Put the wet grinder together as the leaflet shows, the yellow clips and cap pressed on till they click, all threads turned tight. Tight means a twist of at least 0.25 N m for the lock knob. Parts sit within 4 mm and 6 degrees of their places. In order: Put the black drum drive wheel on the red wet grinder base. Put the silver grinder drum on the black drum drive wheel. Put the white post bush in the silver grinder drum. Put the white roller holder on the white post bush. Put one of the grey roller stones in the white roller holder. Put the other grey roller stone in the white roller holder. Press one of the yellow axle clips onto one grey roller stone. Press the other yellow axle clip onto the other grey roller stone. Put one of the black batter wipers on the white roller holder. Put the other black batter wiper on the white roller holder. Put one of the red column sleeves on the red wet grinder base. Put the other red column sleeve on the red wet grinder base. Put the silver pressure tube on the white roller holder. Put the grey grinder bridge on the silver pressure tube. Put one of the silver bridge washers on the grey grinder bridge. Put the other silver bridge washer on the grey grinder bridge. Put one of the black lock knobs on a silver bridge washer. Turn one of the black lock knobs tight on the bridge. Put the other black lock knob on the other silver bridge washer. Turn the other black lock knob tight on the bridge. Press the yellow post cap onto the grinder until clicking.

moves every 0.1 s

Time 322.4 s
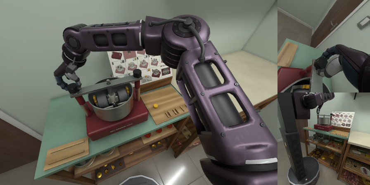C547 R436573324500600499401500517031t511516604i520561605m505560605r492536547l482535543e523523306 E492546

R501501498500551500500t504523494m499490497e485453467
R500501498500550500500t504522494e479473475
R500500498501546500500t504520495e479489485
R500500499501530500500
Rt504519495i498488497m500491497
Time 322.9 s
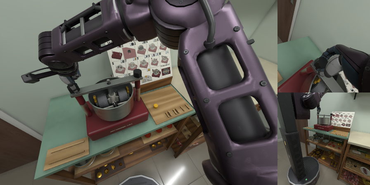C547 R437573324499600500441499581031t512517604i520561605m504560605r492536547l482535543e516509296 E492546

hold
Rt503516497i499490498m501493498
Rt502514497i499491498m501494498
R499501498t501507499i499496499m500497499
R499503497500500499500t499500500i499500500m499500500e499505503
R498504497500494499500t500498500i500502500m499502500e505513511
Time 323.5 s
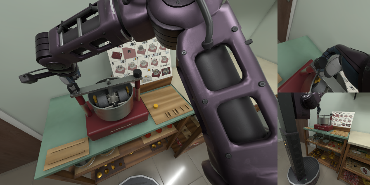C547 R436573323499600500443500582033t512516604i520562605m504561605r492536547l482535543e515510296 E492546

R498503498500485499500t500496500i500504500m500504500e514522521
R499501499500470500500t501489500i500511500m500511500r500499502l500500501e524536531
R501500500500456500500t501486500i500513500m501516499r500498503l501498502
R502500501500447500500t500490500r500497504l500499504
R500499500500445500500m501505500r500499505l500499503
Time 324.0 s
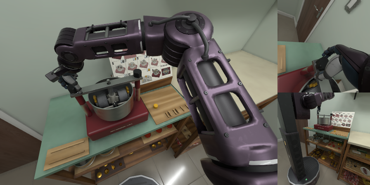C547 R436574323501600500407501537061t513503605i520576605m505577605r492534550l482533545e524527308 E492546

R494500498500446500500t500499500
R486500493500445500500m500498501r500501503l500500501e466531500
R483500486500456501500r500500502l500500501e463512493
R488499479501476501500m500499500l500500501
R490499479t500503500l501500501
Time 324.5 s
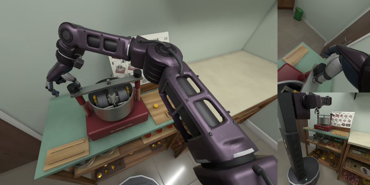C547 R432574319500600499408500462069t513495604i520577605m505577606r492534555l482533548e514539309 E492546

R484499482t500508501l501500502
R477499491t499509501
R475500504t497509501
R482501515t494509500
R493501524t491504500
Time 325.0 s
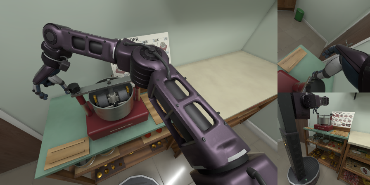C547 R423573317500600499408500461058t518506605i520577605m505576605r492534555l482533550e505540306 E492546

R506502524t491500499e494498497
R516502520t491495499e510494503
R523502511t495490499
R526502498t500486500
R520500485t505486500
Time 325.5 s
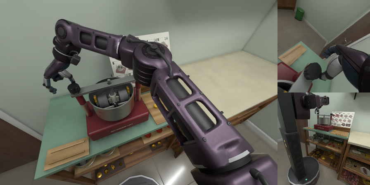C547 R429574323500600500408500461057t501507603i520577605m505576605r492534555l482533550e510538307 E492546

R510499475t509490501
R497499474t512496501
R484499478t514502502
R476500490t510506501
R475501505t504508501
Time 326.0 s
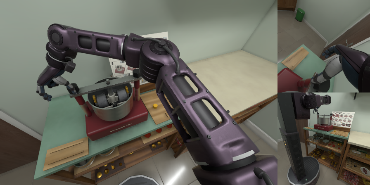C547 R427573315500600500408500461070t518494604i520577605m505576605r492534555l482533550e510537308 E492546

R483501516t499509501
R493501523t496507501
R505501524t494502500
R516502520t492496500
R524503512t490489500e523498512
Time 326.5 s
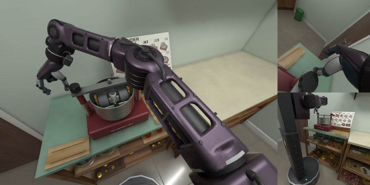C547 R425573322500600500408500461046t521518604i520577605m505576605r492534555l482533550e504539306 E492546

R528503502t487481500e531494514
R525504492t491472499e531494512
R519503484t497463499e523495508
R509503481t503456499e510496503
R499503484t512452499
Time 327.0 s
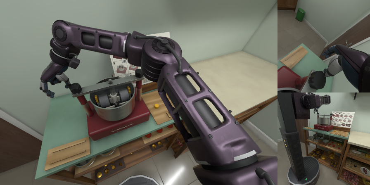C547 R430573316500600500408500460039t492525600i520577605m505576605r492534555l482533550e515536308 E492546

R491504494t517453497
R488504508t522459496
R492505519t522468494
R499504527t517477494
R510504528t511483494
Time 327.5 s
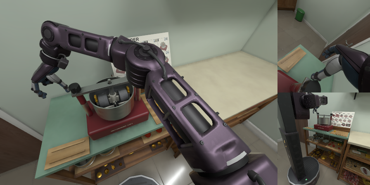C546 R422573319500600500408500460064t523500605i520577605m505576605r492534555l482533550e503538305 E492546

R521504525t502486495
R529504517t495485496
R532505507t493480496
R527505498t483475499e530494512
R513505490t482480499
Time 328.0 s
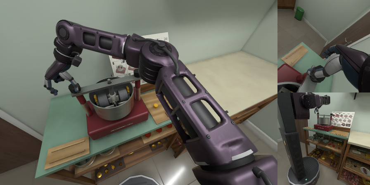C547 R431573321500600500407501462067t529497601i520577605m505576605r492534555l482533550e512537309 E492546

R502502482t485499501
R505500483t491508503
R511499498t494510503
R513500520
R510501527
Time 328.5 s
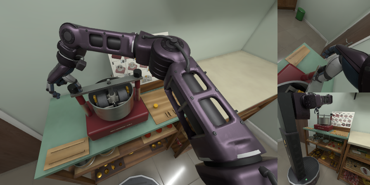C547 R435574319500600501408500461063t514501604i520577605m505576605r492534555l482533550e518537310 E492546

R505501517t499501500
hold
hold
hold
Rt500506500i500495500m500495500
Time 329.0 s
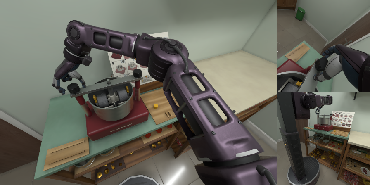C547 R436574323500600500408500461062t513502604i520577605m505576605r492534555l482533550e518538310 E492546

R499500499
Rt500506500i500495500m500495500
Rt500505500i500495500m500495500
Rt500505500i500495500m500495500
Rt500505500i500495500m500495500
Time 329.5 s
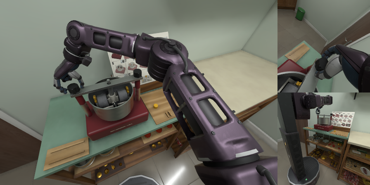C547 R436574323500600500408500461046t513510604i520569605m505569605r492534555l482533550e517538310 E492546

Rt500504500i500495500m500495500
Rt500504500i500495500m500495500
Rt499504500i500495500m500495500
Rt499504500i500495500m500495500
Rt500501500i500495500m500500499
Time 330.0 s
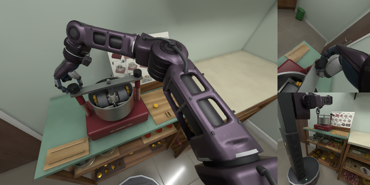C547 R436574323500600500408500461035t513515604i520561606m505563605r492534555l482533550e517538310 E492546

Rt501507499i500497499m500496498
Rt502522495i499491498m500489497r500500498l500500498
Rt503534488i498484495m500483494
R500500499500501500500t504536485i498482494m499481493r500500497
R500500498500506500500t504536485i498480494m499480492l500500498
R499500498500512500500r500500498
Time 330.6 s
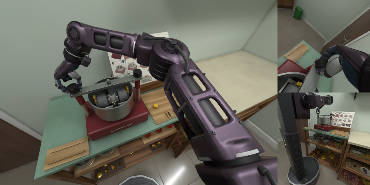C547 R436574323500600500406500466030t512518604i521560605m504561605r492534552l482533547e518538310 E492546

R499500499500522500500m501481493r500500498l501501498e515483499
R499500499500531500500t505536485r500500498l501501498
R500500498500536500500
R499500498500537500500t506536485i496481494r500500498l500500498
R499500498500537500500e497457479
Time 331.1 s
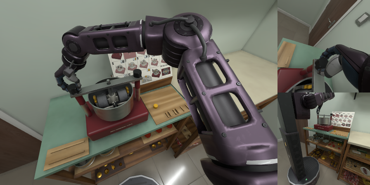C547 R436574323500600500402500521030t510518604i522559605m506561605r492534549l483534544e524525308 E492546

R500500498500537500500t508536484r499501498e490460476
R500500498500537500500e487471479
R499500498500537500500e486485486
R499500498500537500500t509536485r500501499l500501499e484495491
R499500498500535500500e483502495
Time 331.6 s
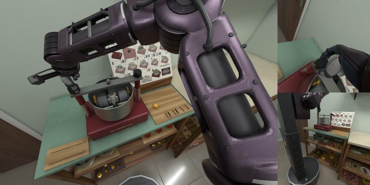C547 R436574323500600500434500575030t511518604i522560605m506561605r492535547l482535543e518513299 E492546

R499500498500523500500
hold
Rt509536484i496480493r500501500
hold
hold
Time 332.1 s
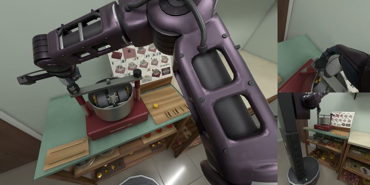C547 R436574323500600500446500584030t513518604i521560605m506561605r492536547l482535543e515513298 E492546

R499499498500497500500t504520495i498490498m499490497e503506506
R499499498500493500500t499500500i500499500m501500500r500499500e507509509
R499499498500492500500t499498500i500502500m501502500e507511510
R499499498500493500500t499496500i500503500m501504500
R499499498500496500500t499490500i500510500m500510500r500500501l500499501e504509507
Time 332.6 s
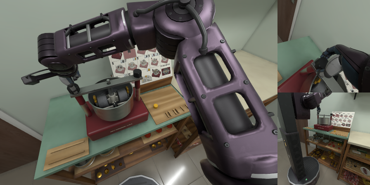C547 R436574323500600500437500578038t512514604i521564605m506565606r492535547l482535543e518516301 E492546

R499499498500497500500t500488499i499512499m500513499r500498503l500498504e503509506
Rt500493500i499507500m499507500r500499505l500499503e502508505
R500499500500498500500t501499500i499501500m500501500l500499502
R500500499500490500500m500497500r500500502l500500501
R500501499500480500500m500498500r500500502l500500501
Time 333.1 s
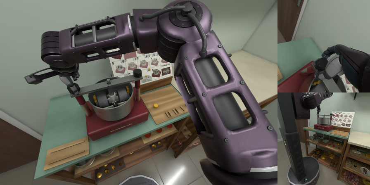C547 R436574323500600500430500571053t513506604i520572605m506572605r492534552l482533546e520520304 E492546

R500502499500466499500t500501500l500500501e516520514
R500500500500455500500r500500502l500500501
R500500500500449500500r500500502l500500501
R500500500500447500500l501500501
R499500499500447500500l501500503
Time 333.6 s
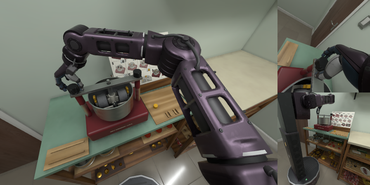C547 R436574323501600500400501498052t513507604i520572605m505572605r492534555l482533548e524536311 E492546

R499500499500450500500l500500501e475520498
R499500498501468501500l500500501
R499499498501487501500l500500501
hold
hold
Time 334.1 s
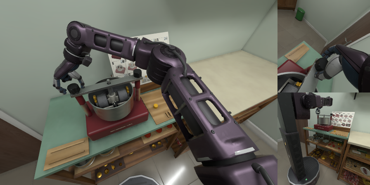C547 R436574323500600500408500461052t513507604i520572605m505572605r492534555l482533550e517541311 E492546

hold
hold
Rt500505500i500495500m500495500
hold
Rt500505500i500495500m500495500
Rt500504500i500495500m500495500
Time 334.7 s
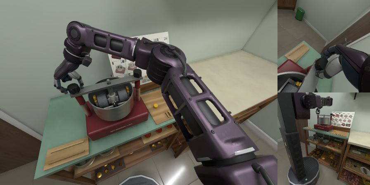C547 R436574323500600500408500462042t513512604i520566605m505567605r492534555l482533550e517541311 E492546

Rt500504500i500495500m500495500
Rt500504500i500495500m500495500
Rt500499500i500495500m500495500
Ri500495500m500495500
Rt500507499i499497499m500497499
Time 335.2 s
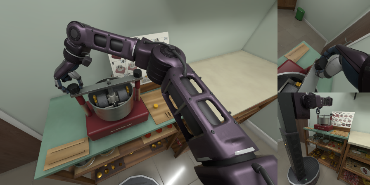C547 R436574323500600500408500462035t513512604i521560606m505560606r492534555l482533550e517541311 E492546

Rt501522495i498490497m500491496r500500498l500500498
Rt503535488i498484495m499485493
Rt503534488i498483495m499484493r500500497l501500498
Rt501525493i498487497m500488496l501501498
R499499499500505500500r500500498
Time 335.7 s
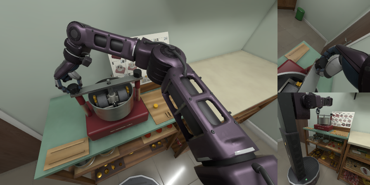C547 R436574323500600500407500462031t514516604i520559605m505560605r492534552l483534547e517541311 E492546

R500499500501513499500r500500498l500500498
R500499500501524499500r500500498l500500498e515485501
R500499500500533500500t501527492i498486496m499486495r500500498
R500499500500538501500t502530490i498484495m499485494r500500498l500500498e516469495
R500499500501539501500t503534488i498482494m499483493r500501498
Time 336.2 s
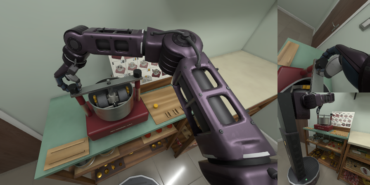C547 R436574323500600500401500511031t512516604i520559605m505560605r492534549l482534545e524533311 E492546

R500499500501539500500t503535487m500482493l500501498
R500499500500539500500e492461480
R500499500500539500500r499501499e486468480
R500499499500539500500t504528491i497486496m499485494l500501499e484484487
R501499499500540500500t504526492i497487496m498486495e483499494
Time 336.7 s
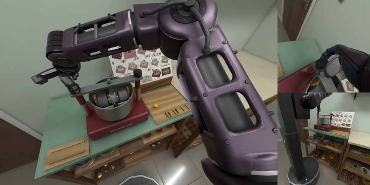C547 R436574323501600500429501571031t511516604i521559605m506560605r491535547l482535543e520518303 E492546

R501499500501540501500t505530490i497485496m498484494r500501499e480508498
R501499499501539501500t505533488i498483495m499482493e476508496
R501499499500537500500t503526492i498487496m500487495
R501499499500524500500t502525492
hold
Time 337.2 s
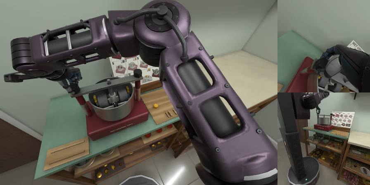C547 R436574323500600500477500597031t512516604i520559605m505560605r492536547l482535542e510520300 E492546

Rt503525493
R501499498500500500500t503527492m500486495
Rt503530490i498485495m500485494
R501499498500498500500t501516496i499492498m500492497
R501499498500494500500t500499500i500500501m499500500
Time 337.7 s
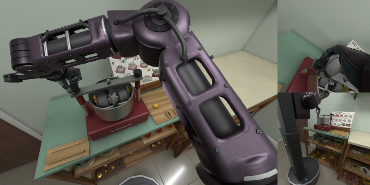C547 R436574323501600501476500597032t513516604i520560605m505561605r492536547l482535542e510520300 E492546

R501499498500492500500t500498500i500502500m500502500
R500499499500493500500t499496500i500503500m500504500
R500499499500494500500t499491500i500509500m500510500r500500501l500499501
R500499499500496500500t499490500i499511500m500510500r500497503l500498504
R500499499500498500500t500494500i499508500m500506500r500498505l500499503
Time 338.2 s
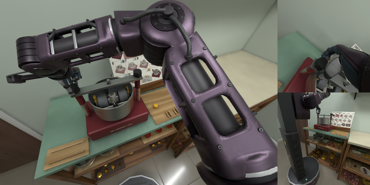C547 R436574323500600501467500594052t512506604i520571606m505571605r492534549l482534545e512520301 E492546

R500499499500499500500t500499500i500503500r500499503l501499505
R500499499500494500500r500500502
R500501499500485500500r500501503l501499503e512512511
R500501499500473500500t500501500
R500501499500460500500r500500503l500500501
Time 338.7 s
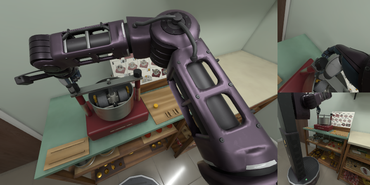C547 R436574323501600501443500582053t512506604i520572606m505572605r492534554l482533549e516524305 E492546

R500500499500452500500l500500501
R500500499500449500500
R500499500500449500500
R499499500499449500500
R499500500499448500500e489527504
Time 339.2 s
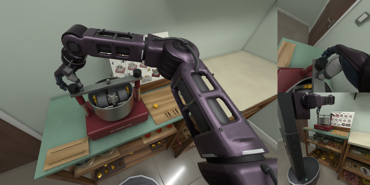C547 R436574323501600500400501507053t512507604i520572606m505572605r492534555l482533550e524538312 E492546

R499501499500448500500e479514498
R499500498501458500500e477504495
R499499497501477500500
hold
hold
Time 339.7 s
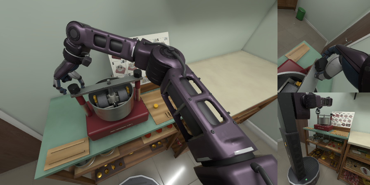C547 R436574323500600501408501461053t512507604i520572606m505572605r492534555l482533550e517542311 E492546

hold
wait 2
Rt500505500i500497500m500495500
hold
Rt500505500i500496500m500495500
Rt500504500i500496500m500495500
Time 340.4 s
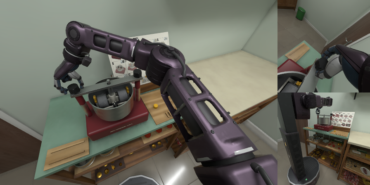C547 R436574323501600501408501461045t513511604i520569606m505568605r492534555l482533550e517542311 E492546

Rt500504500i500495500m500495500
Rt500504500i500494500m500495500
Rt500504500i500494500m500495500
Rt500499500i500493500m500499500
Ri500493500
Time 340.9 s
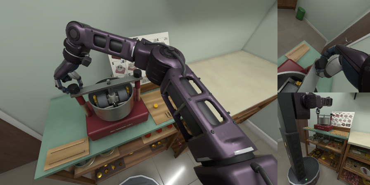C547 R436574323501600501408501461035t512514605i520561606m505562606r492534555l482533550e517542311 E492546

Rt501507499i499496499m500495499
Rt502522495i498489496m500489496r500500498l500500498
Rt503529492i498486495m500486495
R500499499500503501500r500500497l501500498e505495500
R500499499499509501500t503527492i498485496m500487495l501500498e508492501
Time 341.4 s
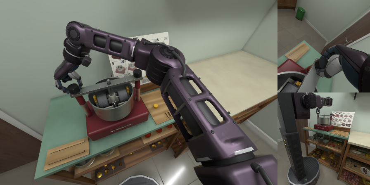C547 R436574323500600501407501462031t512516604i520559605m505560605r492534553l482533548e517541311 E492546

R500499499499518501500r500500498
R500499499500527500500r500500498l500500498
R500499499501533500500r500500498l500500498
R500499499500535500500e513469493
R500499499500535501500t504531490i498483495m499484494r500500498l500501498
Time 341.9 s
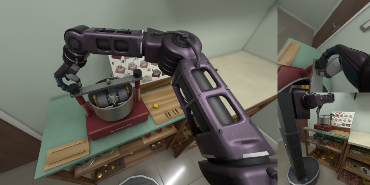C547 R436574323500600500400500507031t512516604i520559605m505560605r492534550l482533545e524532310 E492546

R500499499500535501500t505534487i497481494m499483493
R500499499500535500500t505537485i497480493m499481492r500501498
R500499499500535500500l500501499
R500499499500535500500e486480485
R500499499500535500500r499501499e485495493
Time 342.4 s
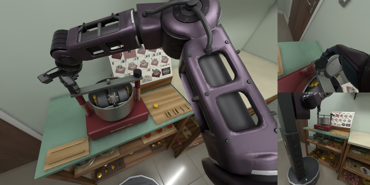C547 R436574324500600500422500563030t512517604i521559605m505560605r492535548l482535543e521517303 E492546

R500499499500535501500e484505498
R500499499500535501500e481512501
R500499499500528500500e483513501
R499499499500515500500
hold
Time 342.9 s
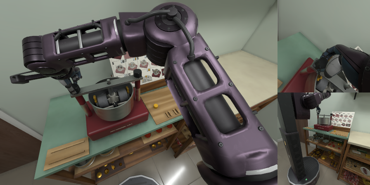C547 R436574324500600500462500592030t511517604i521559605m504560605r491535547l482535543e514521302 E492546

R500499498
hold
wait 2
Rt507536485r500501500
hold
R500499498
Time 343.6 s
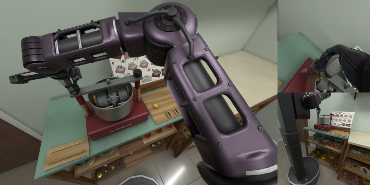C547 R436574323500600500462500592030t512517604i521559605m504560605r491536547l482535543e513521302 E492546

hold
hold
R500499498500496500500t503520495i498489497m500490497
R500499498500493500500t499500500i500499500m500499500e506507506
R500499498500492500500t500498500i500502500m500502500
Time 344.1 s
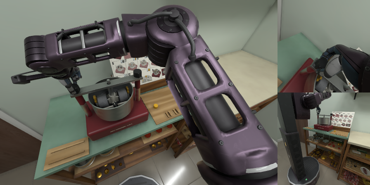C547 R436574323500600500456500590033t513515604i521561606m504561606r491536547l482535543e515522303 E492546

R500499498500494500500t499496500i500504500m500504500e505509506
R500498498501496500500t500490499i500509499m500510499r500500501l500500501
R499499498500497500500t500490499i499512499m501514499r500499504l500499503
R500499499t500494500i499507500m501509500r500499503l500499502
R500499499500498500500t500499500m501502500r500499505l501499504
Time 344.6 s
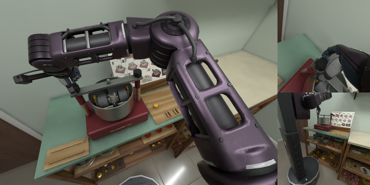C547 R436573323500600500451500587056t512505604i520573605m505574605r491535551l482534546e516524305 E492546

R500500499500491500500t500501501m500498501r500499504
R500501499500480500500i500499500r500499504l501499503
R500501499500468500500m500499500r500500502l500499502
R500501499500460500500r500500501
R500500500500456500500l500500501
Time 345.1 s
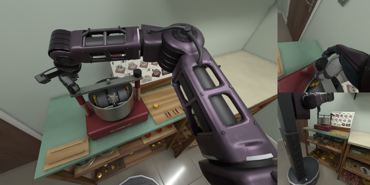C547 R436574323500600500416500554053t512507605i520572605m505572605r492534555l482532550e522530309 E492546

R500500500500455500500
R500500500500454500500
R499500499500454500500e494522503
R499500499500454500500
R499500498501457501500e477509497
